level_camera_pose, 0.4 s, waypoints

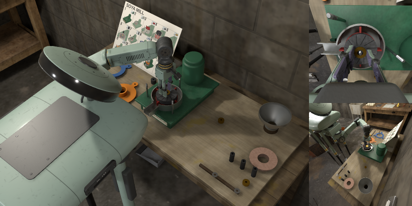R 0 1131 1168, 0 100 0, 70 0 72, 33. Base. Camera 1285, -4 72 69, 100 5 0
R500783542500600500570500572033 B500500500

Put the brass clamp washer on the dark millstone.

R500783542500600500570500572027
